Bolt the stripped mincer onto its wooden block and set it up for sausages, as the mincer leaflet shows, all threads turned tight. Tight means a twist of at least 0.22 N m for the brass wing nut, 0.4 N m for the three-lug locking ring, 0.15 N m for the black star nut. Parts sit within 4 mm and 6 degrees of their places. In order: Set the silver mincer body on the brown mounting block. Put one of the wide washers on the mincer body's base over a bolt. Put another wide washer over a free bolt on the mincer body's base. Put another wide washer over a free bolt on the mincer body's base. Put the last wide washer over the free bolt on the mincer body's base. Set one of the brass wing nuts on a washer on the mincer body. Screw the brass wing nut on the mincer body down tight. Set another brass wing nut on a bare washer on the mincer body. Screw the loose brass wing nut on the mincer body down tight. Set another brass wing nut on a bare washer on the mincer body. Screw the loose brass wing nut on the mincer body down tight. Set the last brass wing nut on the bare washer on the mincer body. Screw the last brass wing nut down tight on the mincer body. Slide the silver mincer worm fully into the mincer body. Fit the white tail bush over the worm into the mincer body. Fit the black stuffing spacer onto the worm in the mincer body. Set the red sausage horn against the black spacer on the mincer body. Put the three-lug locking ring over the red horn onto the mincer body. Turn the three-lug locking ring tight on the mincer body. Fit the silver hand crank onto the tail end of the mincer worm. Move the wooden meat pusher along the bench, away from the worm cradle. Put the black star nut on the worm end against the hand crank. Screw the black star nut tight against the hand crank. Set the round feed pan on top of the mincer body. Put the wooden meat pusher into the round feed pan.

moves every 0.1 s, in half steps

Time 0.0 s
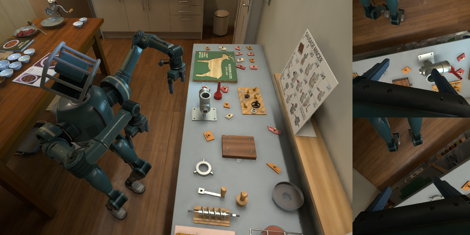C546 R442722425500600501552499585110e400678363 L490701498499600501553500585110e441656553

hold
R497496491506508499500
R493490481514520498500
R487482464525536496500
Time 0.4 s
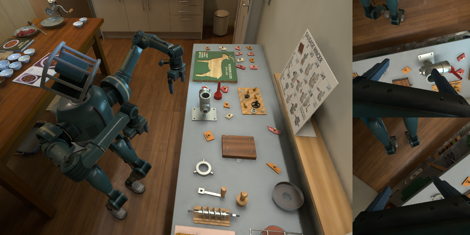C546 R441720422502600508561493579110e397679359 L490701498499600501553500585110e441656553

R483474449535550493500
R481470439541560494500
R481468435543562494500
R482466433546564493500
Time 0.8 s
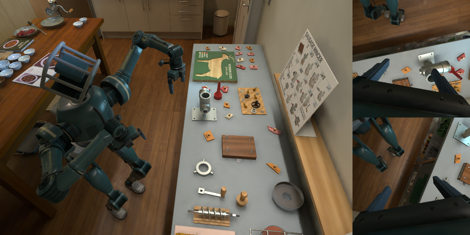C546 R437713409516593534587470540110e379685343 L490701498499600500553500585110e441656553

R484464433546564493500e383530444
R484464431546564493500
R484462429544564492500
R484464429543562494500
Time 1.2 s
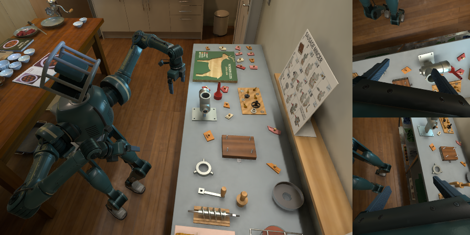C546 R434705394542577549591461485110e354692333 L490701498499600500553500585110e441656553

R487462427546564493500
R485462423546564493500
R485462423544564492500
R485464423543564494500
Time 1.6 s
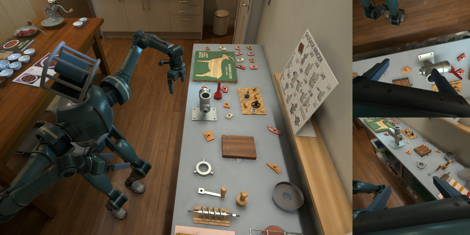C546 R430697377568557545569470434110e330698332 L490701498499600500553500585110e441656553

R486462419544564492500
R485464423542560492500
R484470429537554493500
R486476441531544495500
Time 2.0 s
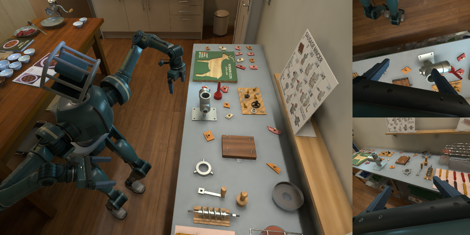C546 R427690362586542527533492406110e314701337 L490701498499600501553500585110e441656553

R490482458523532497500
R496488475514520498500
hold
R500500498
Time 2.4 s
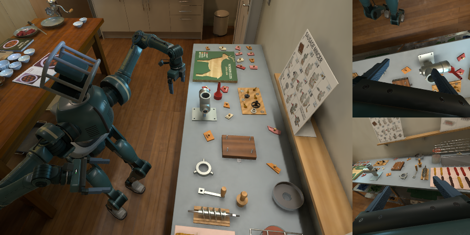C546 R426688357590539520522500402110e310701338 L490701498499600501553500585110e441656553

hold
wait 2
L502500500498498498500
L504500501497498495500
L506498501495496495500
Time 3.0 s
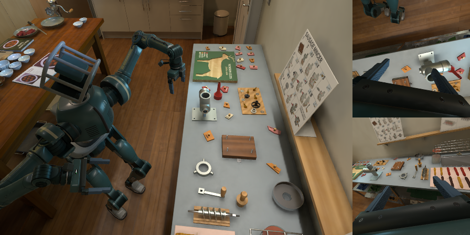C546 R426688357590539520522500402110e310701338 L491701498502600499552500586110e440656554

L510498501493494493500
L514498500491490491500
L516496498488490486500
L518494499486488484500
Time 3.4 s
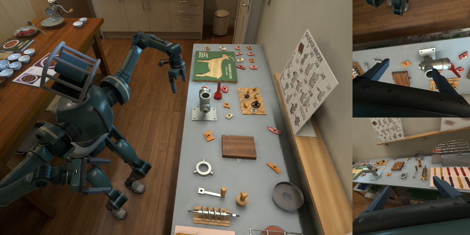C546 R426688357590539520522500402110e310701338 L494700498510599492546503589110e439659557

L520492499482486483500
L523490495480486483500
L525488494477486480500
L526484490473484478500
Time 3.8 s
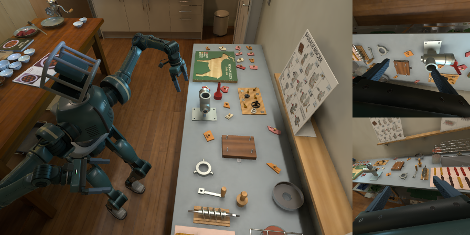C546 R426688357590539520522500402110e310701338 L499698497525594478537511592110e437664563

L526478488471484477500
L527472484467486477500
L527468480463486476500
L524460473459486476500e494546525
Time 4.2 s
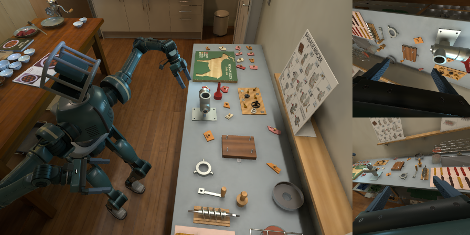C546 R426688357590539520522500402110e310701338 L505692493544581460530529591110e436673569

L521452469457488475500
L515442464453490475500
L508434459449494474500
L501424454445498474500
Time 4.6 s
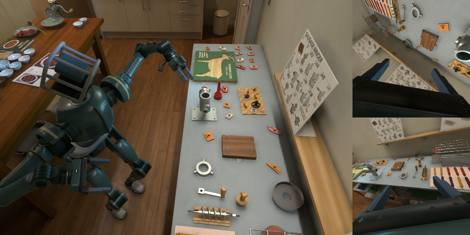C546 R426688357590539520522500402110e310702338 L507679485559553439532554578110e437684573

L493410450441504473500e519558505
L481398449438508471500
L471390449438512471500e527550494
L465388452438518469500e530540490
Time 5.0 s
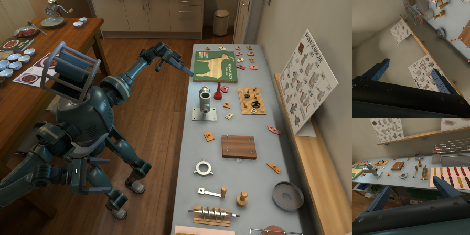C546 R426688357590539520522500402110e311702338 L503657474561507421550574545110e442696573

L463396462442520469500e524530489
L462408472448522468500
L461424480456522467500
L460438486462524468500
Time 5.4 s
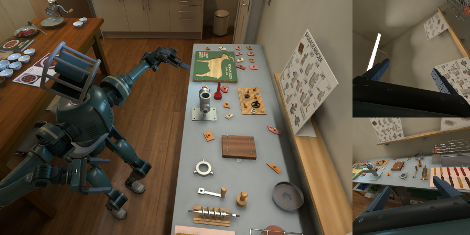C546 R426688357590539520522500402110e311702338 L494639468544465417571569509110e446701571

L457452492466526469500
L454466495469526467500
L446478498475528466500
L436490499479532463500
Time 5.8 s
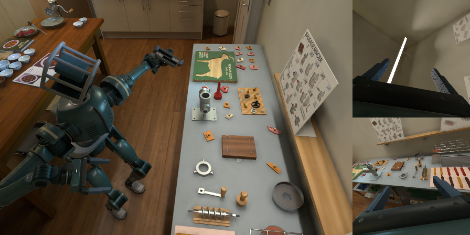C546 R426688357590539520522500402110e311702338 L484632467516441421585549480110e448703570

L422506496486536457500e507504497
L406520494489538450500
L388538489497540441500
L377558482504540434500
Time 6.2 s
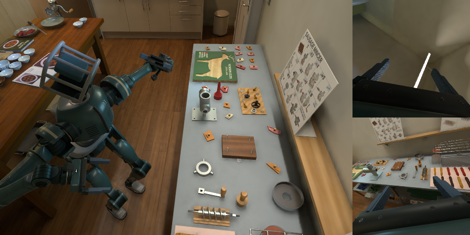C546 R426688357590539520522500402110e310701338 L462638465470439427587513453110e452706567

L380574476511536429500
Re500502500 L391584472515530427500e518462485
Re500504500 L405594470517524426500e516444488
L405614470521524414500e519450479
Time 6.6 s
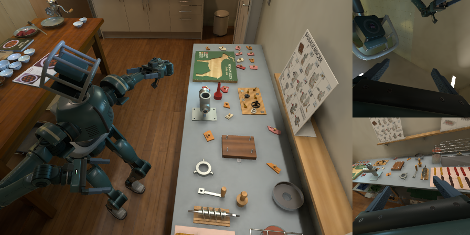C546 R426688357590539520522500402110e310701338 L443653460435468432575481437110e458706562

L414634465526524407500e532462464
Re502500502 L444630465527518411500e535468457
L474616472526512421500e530470462
L495610479525510425500e526466461
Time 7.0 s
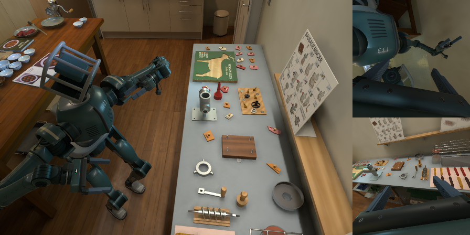C546 R426688357590539520522500402110e311702338 L432680454424527441544455422110e464699554

L515604484525508425500e522464463
L533594485527504425500e520462462
L548584489527500427500e515460464
L562570493525498427500e509454467
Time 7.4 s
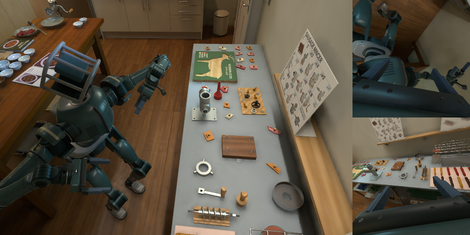C546 R426688357590539520522500402110e311702338 L440699451450573453517455412110e468691546

L573554497525496429500e507456469
L583538498525492429500e503452468
L589520501524490431500e500452472
L588504505522488433500e496452473
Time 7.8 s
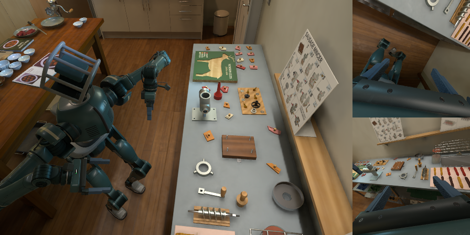C546 R426688357590539520522500402110e311702338 L457706451496594467501467405110e469681540

L586488507520486434500e494454475
L586476509520484436500e489452476
L581464512517482438500e487452476
L573458513517480440500e485452478
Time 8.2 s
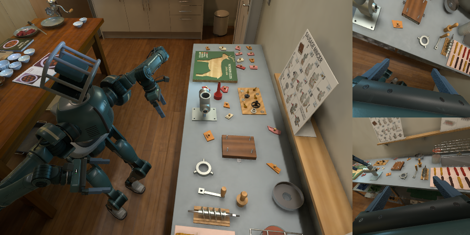C546 R426688357590539520522500402110e311702338 L475700453542589483500481402110e467671535

L562454515516480444500e483454475
L554450516516478446500e479454475
L546454517516476450500e478452474
L536464517514478458500e478456474
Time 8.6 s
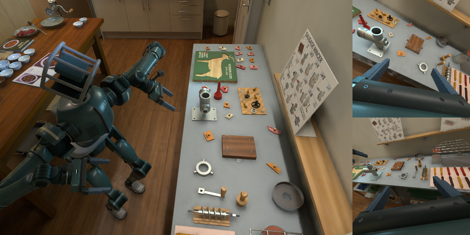C546 R426688357590539520522500402110e311702338 L486691457574567502511491401110e463661529

L526476518515480466500e481464477
L518486517514482474500e483470479
L512494516511484479500e485474482
L508498515508486485500e486478486
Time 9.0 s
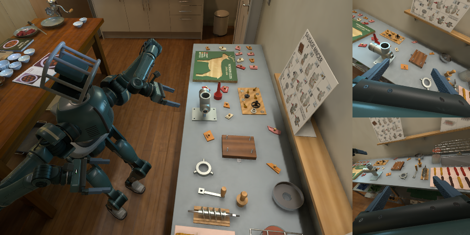C546 R426688357590539520522500402110e311702338 L490688460584552518523496403110e459655525

L508502515508488489500e488482488
L506502513507490491500e490486488
L504504511505492491500e491488491
L503502509505494493500e493490493
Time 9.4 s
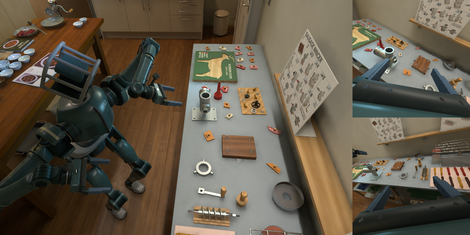C546 R426688357590539520522500402110e311702338 L491688463586545526529499404110e457651522

L503500509505496497500e495492493
L501502506502496498500e497496495
L502502502500498498500
hold
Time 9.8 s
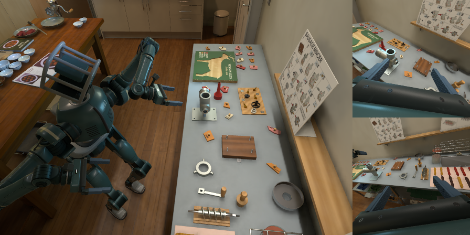C546 R426688357590539520522500402110e311702338 L491688464586543528531500405110e456650521

hold
L502502502500500502460
L512510516499502508460
L525522534497506518460
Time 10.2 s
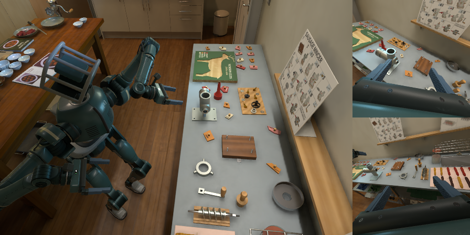C546 R426688357590539520522500402110e311702338 L493690466584546527530501405094e457651523

L542536555497510532460
L554546571496512542460
L559550578494514544460
L561552582493516546462e494582594
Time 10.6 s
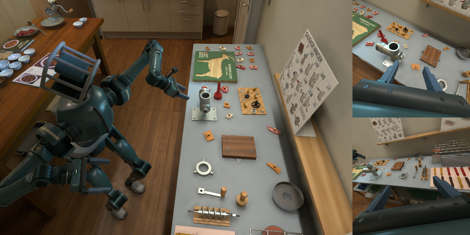C546 R426688357590539520522500402110e311702338 L504699481569570518520505402058e459666543

L558552583495516546500
L559550582495516546500
L557550581495514546500
L557548581495514548500
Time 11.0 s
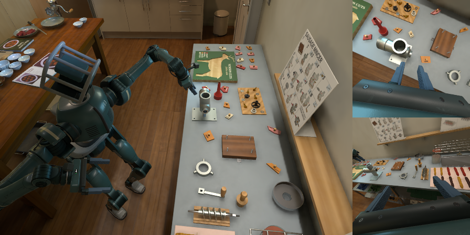C546 R426688357590539520522500402110e311702338 L517710499542590508508506400034e457680556

L557546581495516546500
L555544581496516544500e509504491
L550542574496514540500
L545534565495512536500
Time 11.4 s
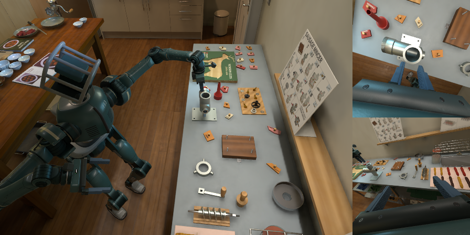C546 R426688357590539520522500402110e311702338 L528720515512599502496502400034e460683555

L533526549496510528500
L523516534499506518500
L512506516501504508500
hold
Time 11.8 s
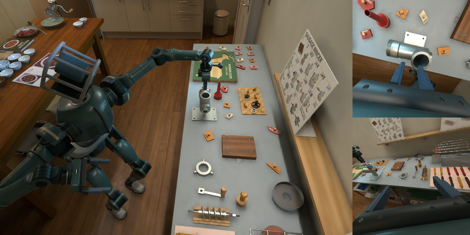C546 R426688357590539520522500402110e311702338 L532723521500600500491500400034e464682549

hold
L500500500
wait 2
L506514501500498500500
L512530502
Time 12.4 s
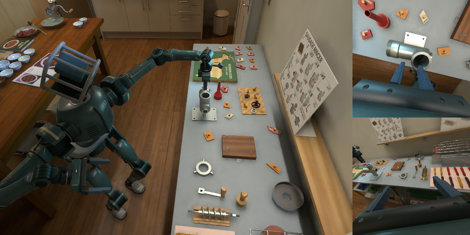C546 R426688357590539520522500402110e311702338 L533724521500600500492500400034e464682549

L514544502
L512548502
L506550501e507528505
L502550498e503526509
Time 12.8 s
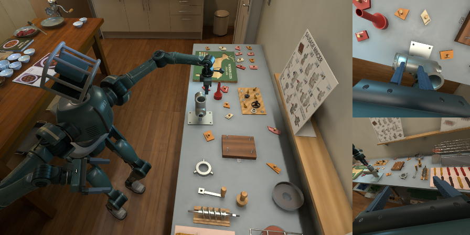C546 R426688357590539520522500402110e311702338 L535733521500600500492500400034e466687549

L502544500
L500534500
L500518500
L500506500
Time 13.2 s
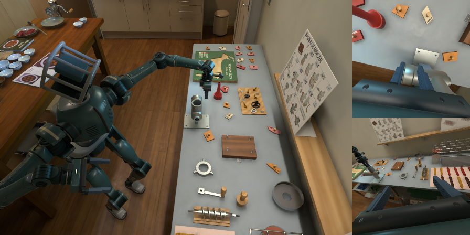C546 R426688357590539520522500402110e311702338 L535741521500600500492500400034e466689550

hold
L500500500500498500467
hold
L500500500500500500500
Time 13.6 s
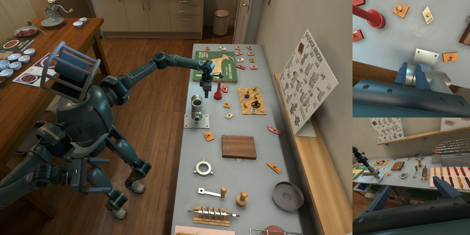C546 R426688357590539520522500402110e311702338 L535741521500600500493500400018e466689550

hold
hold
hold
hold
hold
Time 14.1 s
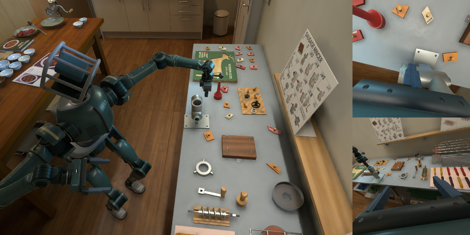C546 R426688357590539520522500402110e311702338 L535741521500600500492500400000e466689550

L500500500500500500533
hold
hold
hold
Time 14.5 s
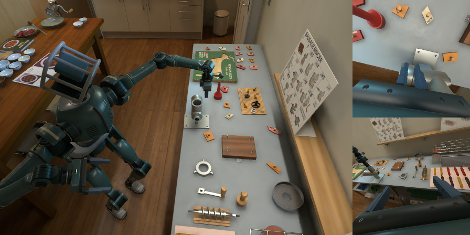C546 R426688357590539520522500402110e311702338 L535741521500600500492500400021e466689550

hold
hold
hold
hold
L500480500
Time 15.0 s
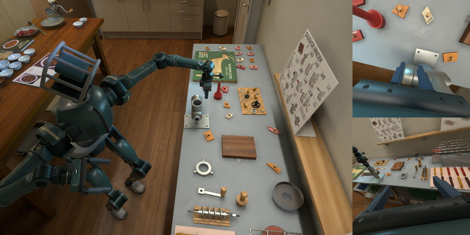C546 R426688357590539520522500402110e311702338 L535741521500600500492500400033e466689550

L500458500
L500430500
L495416495
L474430472500502500500
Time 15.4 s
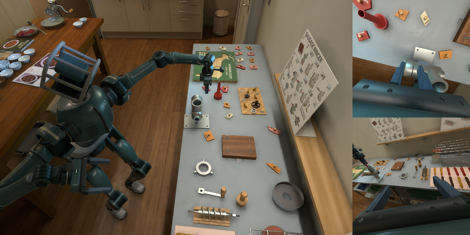C546 R426688357590539520522500402110e311702338 L535728521500600500493500400033e466685548

L451460448
L442486439502502502500e486492514
L446500443
L458504455
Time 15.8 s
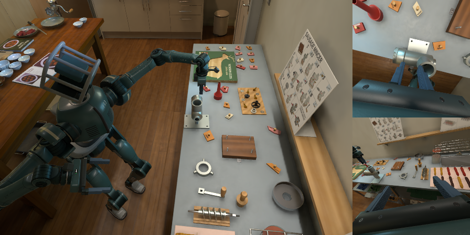C546 R426688357590539520522500402110e311702338 L524723510500600501491501400033e463684550

L470504469498498500500
L484502484
hold
hold
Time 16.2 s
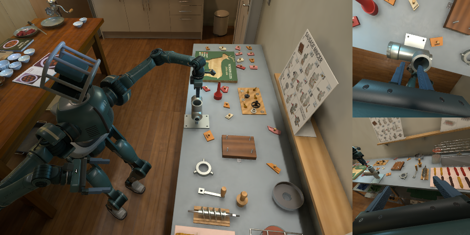C546 R426688357590539520522500402110e311702338 L520723506500600500492500400033e463684552

hold
hold
L502522498
L502544498
L502560500
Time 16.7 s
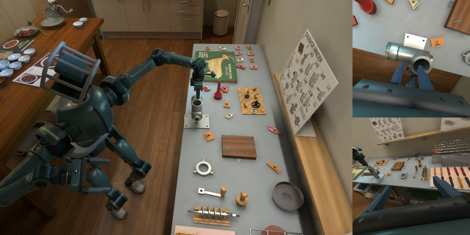C546 R426688357590539520522500402110e311702338 L520728505500600500492500400033e463686552

L502564498
L502558498
L502546498
L500526500
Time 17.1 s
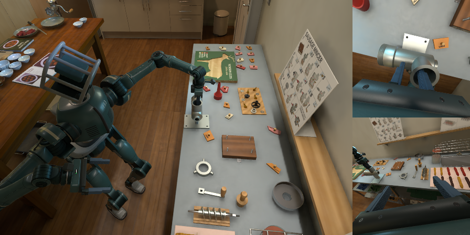C546 R426688357590539520522500402110e311702338 L521740505500600500492500400033e463690553

L500510500502498500500
hold
hold
hold
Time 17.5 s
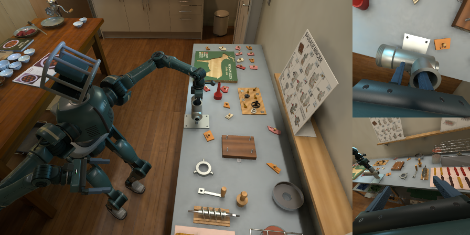C546 R426688357590539520522500402110e311702338 L521741505500600501493501400033e463690553

L500500500500500500467
hold
hold
hold
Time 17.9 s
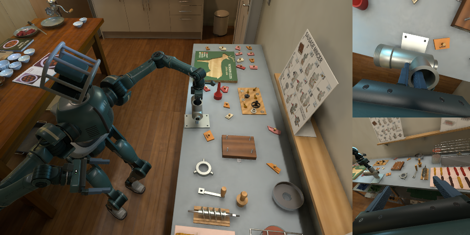C546 R426688357590539520522500402110e311702338 L521741504500600501492501400010e464690553

hold
hold
hold
hold
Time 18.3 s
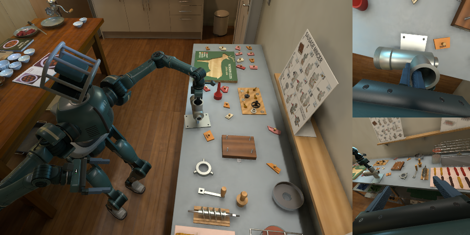C546 R426688357590539520522500402110e311702338 L521741505500600500491500400008e463690553

L500478500
L500452500500498500500e499478494
L499410490
L498374475
